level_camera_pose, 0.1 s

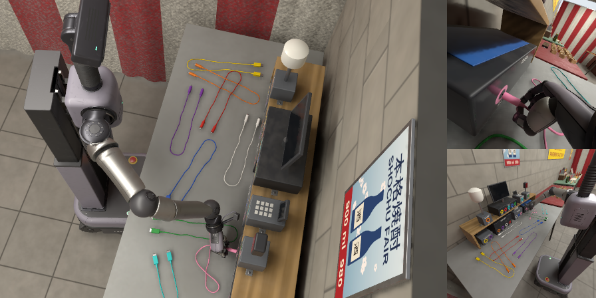R 142 1787 399, 48 87 -11, -22 0 -98, 0, tips 14 35 89, 16 42 90, 6 38 53, -8 36 47. Base. Camera 1816, 6 91 42, 100 -7 0
R536947350548587489478500402000t500500500i500500500m500500500r500500500 B500500500

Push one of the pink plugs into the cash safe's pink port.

R538946351548587489479500402000t506523480i506477478
